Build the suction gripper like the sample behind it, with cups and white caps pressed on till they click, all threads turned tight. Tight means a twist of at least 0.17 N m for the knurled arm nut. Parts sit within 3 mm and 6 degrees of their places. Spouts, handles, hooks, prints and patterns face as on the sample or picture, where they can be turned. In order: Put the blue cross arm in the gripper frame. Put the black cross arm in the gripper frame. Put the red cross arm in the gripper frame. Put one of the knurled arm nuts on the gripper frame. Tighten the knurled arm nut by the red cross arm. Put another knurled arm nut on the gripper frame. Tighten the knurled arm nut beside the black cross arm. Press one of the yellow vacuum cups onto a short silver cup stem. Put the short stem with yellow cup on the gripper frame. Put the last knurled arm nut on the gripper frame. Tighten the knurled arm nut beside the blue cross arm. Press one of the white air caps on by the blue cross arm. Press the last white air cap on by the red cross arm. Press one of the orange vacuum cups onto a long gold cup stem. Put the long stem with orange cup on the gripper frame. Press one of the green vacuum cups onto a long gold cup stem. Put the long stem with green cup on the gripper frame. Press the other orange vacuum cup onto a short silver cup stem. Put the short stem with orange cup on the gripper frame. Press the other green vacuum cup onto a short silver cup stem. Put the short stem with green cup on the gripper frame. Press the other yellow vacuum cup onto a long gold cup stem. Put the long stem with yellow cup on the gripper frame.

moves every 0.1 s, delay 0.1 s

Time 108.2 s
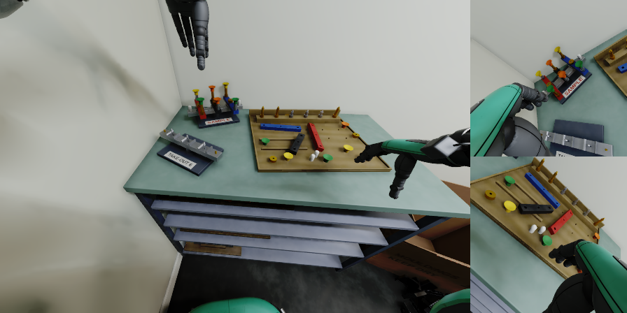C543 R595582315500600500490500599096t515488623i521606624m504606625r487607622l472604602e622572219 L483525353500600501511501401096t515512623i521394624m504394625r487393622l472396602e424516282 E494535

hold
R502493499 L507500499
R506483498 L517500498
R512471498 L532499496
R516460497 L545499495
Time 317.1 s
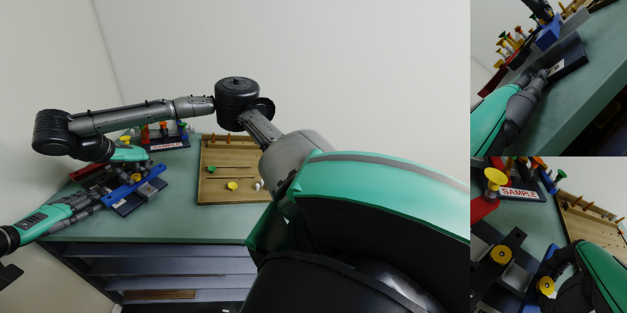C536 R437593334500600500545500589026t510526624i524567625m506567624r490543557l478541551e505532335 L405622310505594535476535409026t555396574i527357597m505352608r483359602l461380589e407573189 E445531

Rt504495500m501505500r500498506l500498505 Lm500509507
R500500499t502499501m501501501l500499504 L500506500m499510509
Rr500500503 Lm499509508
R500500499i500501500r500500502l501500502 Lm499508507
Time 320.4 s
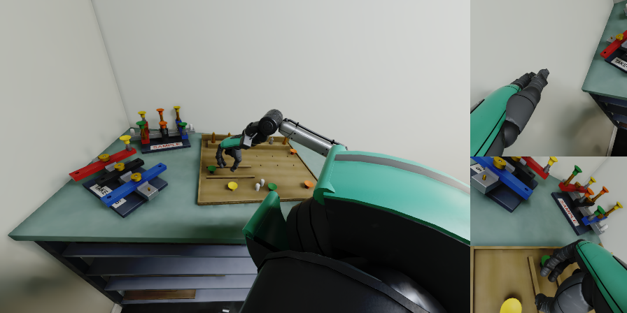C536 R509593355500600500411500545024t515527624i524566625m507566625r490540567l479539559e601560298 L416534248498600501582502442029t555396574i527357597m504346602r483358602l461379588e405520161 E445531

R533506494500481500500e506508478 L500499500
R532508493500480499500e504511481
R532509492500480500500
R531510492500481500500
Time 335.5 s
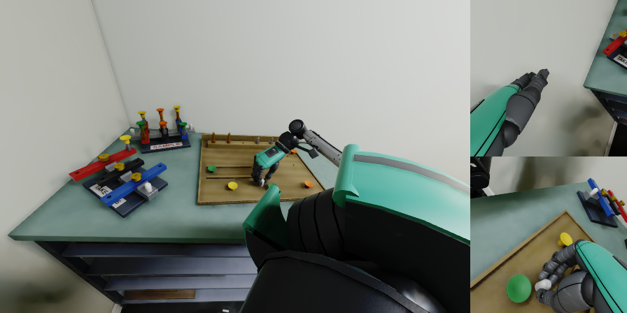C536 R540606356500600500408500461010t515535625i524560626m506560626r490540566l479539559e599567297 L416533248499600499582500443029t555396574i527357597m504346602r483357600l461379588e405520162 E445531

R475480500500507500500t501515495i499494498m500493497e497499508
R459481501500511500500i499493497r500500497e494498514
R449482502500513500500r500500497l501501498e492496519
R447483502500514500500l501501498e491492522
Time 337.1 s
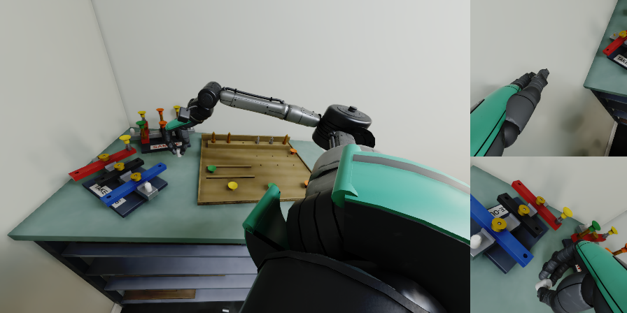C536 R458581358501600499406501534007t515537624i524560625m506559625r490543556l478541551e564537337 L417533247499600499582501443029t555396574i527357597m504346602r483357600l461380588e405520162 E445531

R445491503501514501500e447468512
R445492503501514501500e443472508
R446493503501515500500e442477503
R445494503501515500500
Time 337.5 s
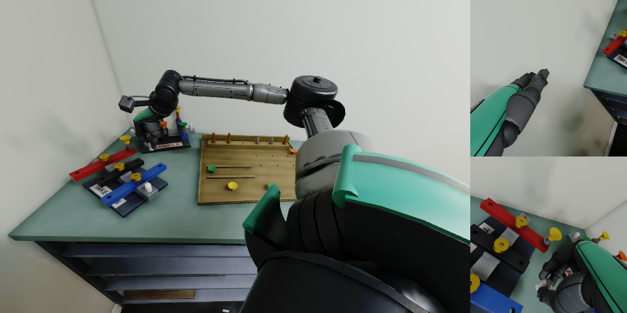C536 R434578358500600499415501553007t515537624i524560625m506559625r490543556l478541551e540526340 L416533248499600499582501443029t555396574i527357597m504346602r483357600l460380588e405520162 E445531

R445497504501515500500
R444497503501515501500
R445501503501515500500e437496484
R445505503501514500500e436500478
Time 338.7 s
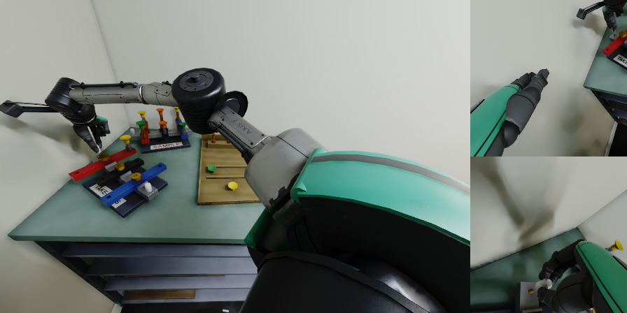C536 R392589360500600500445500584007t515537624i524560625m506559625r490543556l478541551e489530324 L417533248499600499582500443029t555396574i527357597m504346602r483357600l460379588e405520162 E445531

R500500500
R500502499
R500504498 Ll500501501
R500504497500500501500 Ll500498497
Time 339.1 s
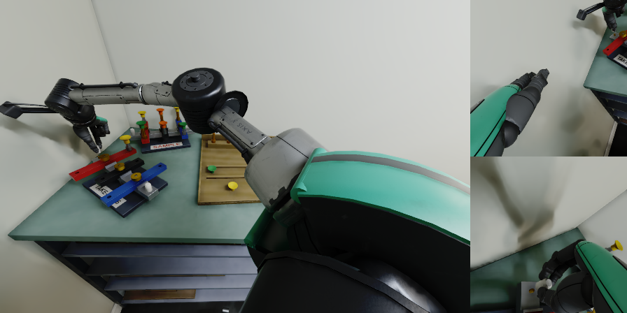C536 R392590359500600500445500584007t515537624i524560625m506559625r490543556l478541551e489530324 L416533248499600499582500443029t555396574i527357597m504346602r483357600l460379588e405520162 E445531

R500504496
R501505497
R501506498
R500506500
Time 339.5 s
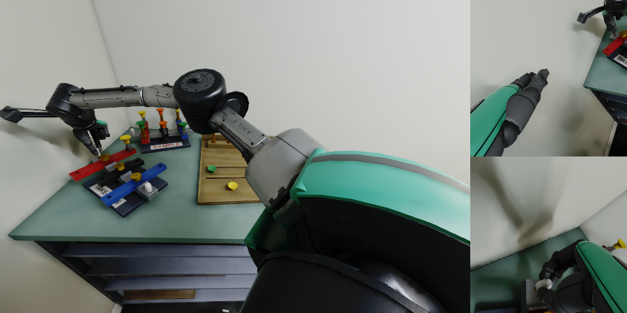C536 R392592358499600500445499584007t515537624i524560625m506559625r490543556l478541551e490530325 L416533248499600499582500443029t555396574i527357597m504346602r483357600l461379588e405520162 E445531

R500505500
R500505500
R500505500
R500505500
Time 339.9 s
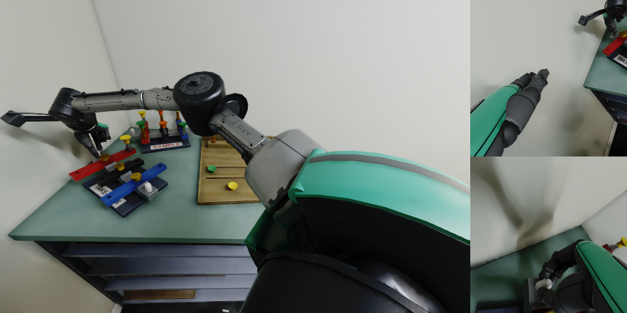C536 R392594358499600500445500584007t515537624i524560625m506559625r490543556l478541551e489532325 L416533248499600499582500443029t555396574i527357597m504346602r483357600l461379588e405520162 E445531

hold
hold
Rt501508498i499495499m500495498
R500500500t500502500i500499500m500499500
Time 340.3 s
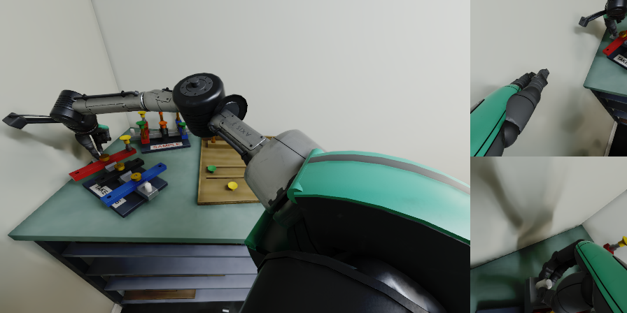C536 R391595358499600500445500584008t515537624i524559625m506559625r490543556l478541551e489532325 L416533248499600499582501443029t555396574i527357597m504346602r483357600l461379588e405520162 E445531

Rt500499500i500501500m500501500 Lr499497496
Rt500499500i500502500m500502500
Rt500499500i500502500m500502500
Rt500498500i500503500m500503500 Lr500498497
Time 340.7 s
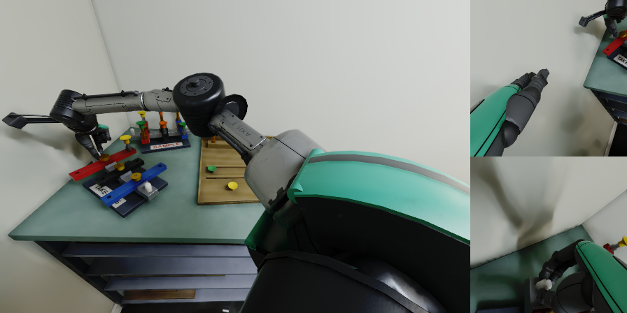C536 R391595358499600500445500584012t515535625i524561625m506561625r490543556l478541551e489532325 L416533248499600499582500443029t555396574i527357597m504346602r482356599l461379588e405520162 E445531

Rt500496500i500504500m500504500 Lr500498498
Ri500502500
Rt500496500m500501500r500498504l500499502 Lr500497497l500501501
R500497500r500499503l500498505 Lr500498497l499498497
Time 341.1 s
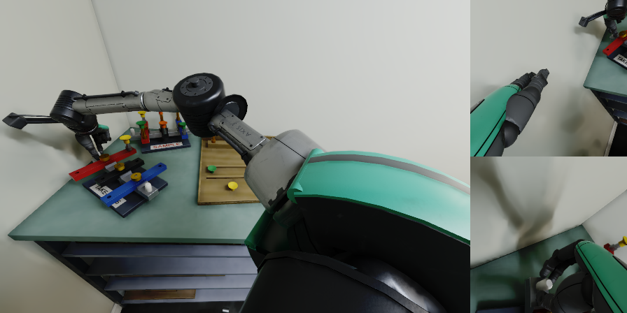C536 R392595358499600500445500584019t515531625i524564625m506565625r490543556l478541552e489532325 L417533248499600499582500443029t555396574i527357597m504346602r482355598l461379588e405520162 E445531

R500489500r500498507l500499504
R500481501500500499500r500500504e499490497 Lr500501500
R500484501r500500504l501500502 Lr500501501
Rr500500502
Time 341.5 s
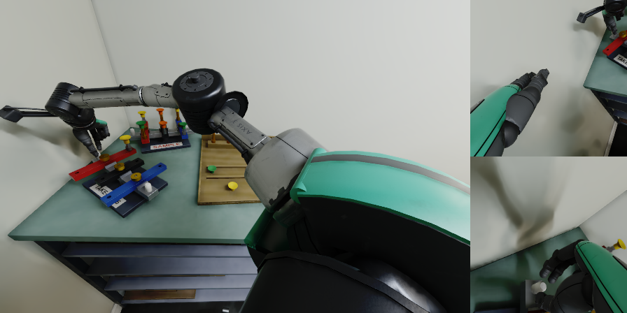C536 R391589359500600500445500584020t515529625i524564625m506564625r490541563l478540556e489529324 L416533248499600499582500443029t555396574i527357597m504346602r482355597l460379588e405520162 E445531

Rr500500502l500500502
Rr500500502l500500502
Rt500504500i500497500m501497500r500499502l500499503
Rt500506500i500495500m501495500
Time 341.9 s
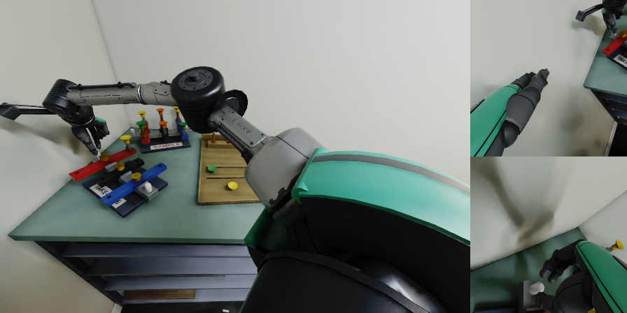C536 R391589359500600500445500584019t515530625i524564625m506564625r490541565l478540559e489529324 L416533248499600499582500443029t555396574i527357597m504346602r482355597l460379588e405520162 E445531

R500501499t500506500i500495500m500495500
R500502500t500506500i500495500m500495500
R500503500t500506500i500495500m500495500
R501503500t500506500i500495500m500495500
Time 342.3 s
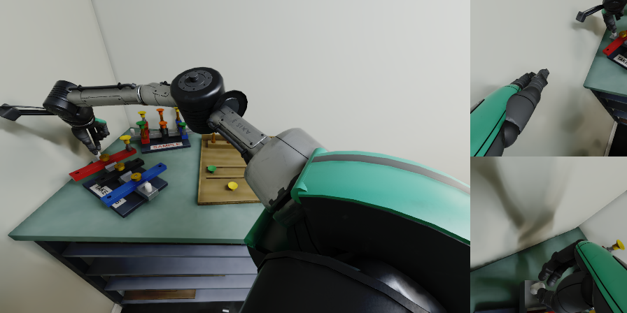C536 R391590359500600500445500584005t515537625i524557626m506557625r490540566l478539560e489530324 L416533248499600499582500443029t555396574i527357597m504346602r482355597l460379588e405520162 E445531

R501504500t500506500i500494500m500495500
R501510500t500503499i500497500m500499500
R502518500t500509497i499497499m500497498r500500499l501500499
R502524500r500500498l501501498
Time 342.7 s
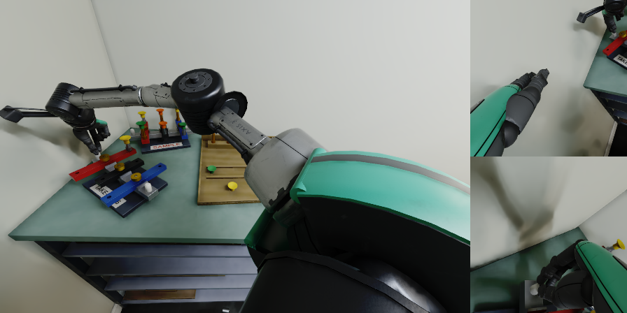C536 R391591359499600501445499584000t516540625i524553626m507556626r490540566l479539560e489531325 L416533248499600500582501443029t555396574i527357597m504346602r482355597l460379588e404520162 E445531

R502528501t500508497r500500497 Ll500501501
R501528502l500501498 Ll500498497
R501527502
R501527502
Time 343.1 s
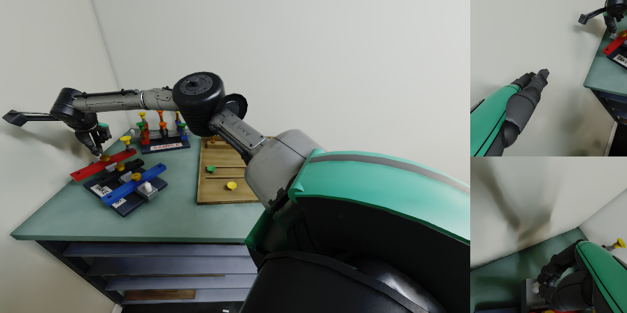C536 R391592360498600501445498584000t515541624i524554626m507558626r490540563l479540557e488532326 L416533248499600500582501443029t555396574i527357597m504346602r482355597l461380589e404520163 E445531

hold
R501525502t500505499i499498499m499495498
R501515502t500502500i500499500m500498500
R502502503t500499500i500501500m500501500
R505481504499502498500t500498500i500501500e505486501
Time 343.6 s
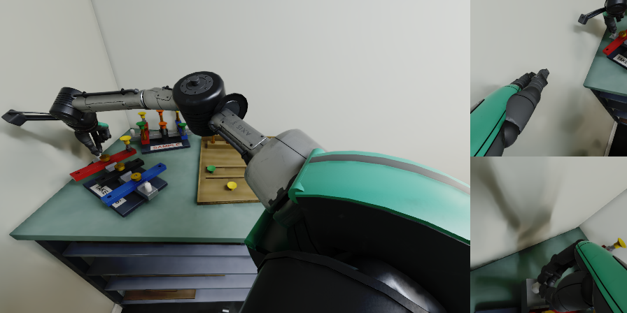C536 R391592359499600501445499584000t515542624i524555626m507559627r490540563l479540557e489531326 L416533248499600500582501443029t555396574i527357597m504346602r482355597l461379588e404520163 E445531

R510461505499504499500t500497500i500502500m500502500e510477501
R523450506500506500500t500495500i500505500m500504500r500500501
R537457508500508500500t500489501i500510500m500508500r500500502l500500501
R547469512500508500500t500485500i500514499m500513499
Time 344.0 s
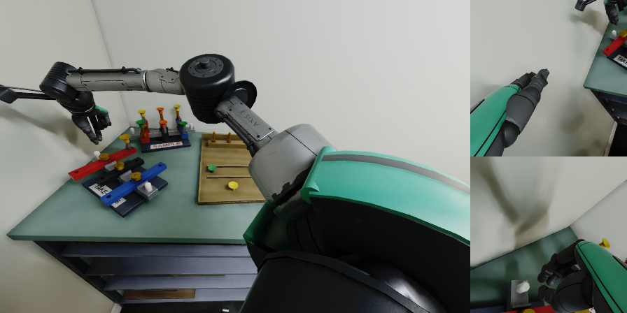C536 R399576361500600500451500587007t515538624i524558626m507561626r490540563l479540557e498520328 L417533247499600499582500443029t555396574i527357597m504346602r482355597l461379588e405520162 E445531

R552480515500508500500t500484500i500514500m500512499r500500502l500500502
R554487516499508499500m500507499e548489516
R555491516499508499500t500494500l500499501e548492513
R556494515500508499500e548497511
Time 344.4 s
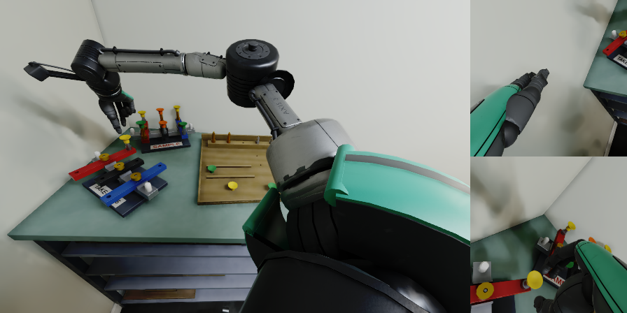C536 R420568367499600500461500592037t515521624i524573626m507574625r490540565l479540559e518516335 L417533247499600499582500443029t555396574i527357597m504346602r482355597l461379588e405520162 E445531

R557497515500508499500e548501509
R557500515499508499500
R556501515499508500500 Ll500501501
R556504515500508499500e547522505 Ll499498497
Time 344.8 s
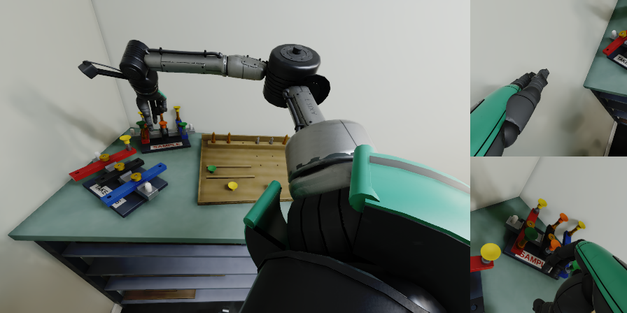C536 R443567373499600500472500596039t515520624i524573626m507574625r490540566l478539559e538518338 L416533248499600500582500443029t555396574i527357597m504346602r482355597l461379588e405520162 E445531

R556504516500508499500
R556505516500508499500
R555505515500508499500
R555507515499508499500
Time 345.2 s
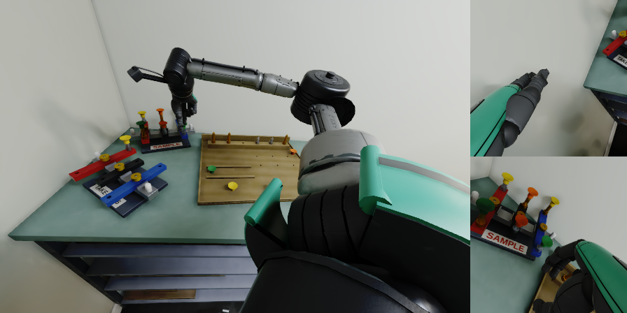C536 R466569380499600500483499599039t515520624i524573626m507574625r490540566l478539559e557529338 L416533248499600499582500443029t555396574i527357597m504346602r482355597l460379588e405520162 E445531

R555507515499508500500
R555508516500508500500
R554508516500508499500
R554509515500508499500
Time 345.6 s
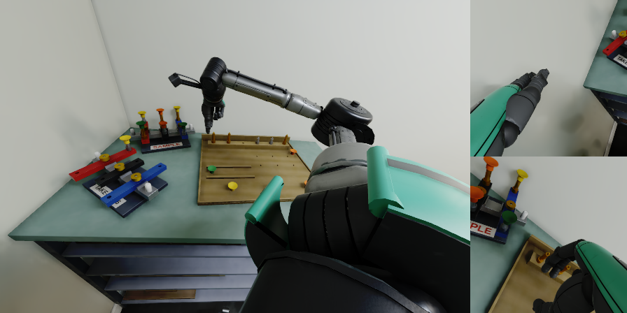C536 R490572387499600500495500600039t515520624i524573626m507574625r490540566l478539559e572542333 L416533248499600499582500443029t555396574i527357597m504346602r482355597l460379588e405520162 E445531

R554510515500507499500e525530482
R554510515500507500500e522531481
R554510515500508500500e520529480
R554512515500508499500e518523480
